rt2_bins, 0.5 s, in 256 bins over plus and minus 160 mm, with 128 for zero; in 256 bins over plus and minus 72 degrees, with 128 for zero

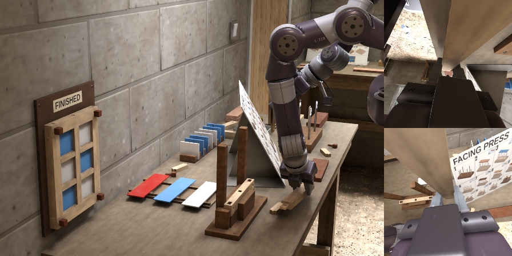R 416 64 287, 73 0 -69, 0 -100 1, 29. L 310 118 53, -5 -62 -79, 99 -10 2, 29. Base. Camera 5 1791 710, 35 -89 -27, -93 -37 1

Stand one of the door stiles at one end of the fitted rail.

0 128 128 128 128 128 128 204 135 152 160 147 124 95 255 128 128 128
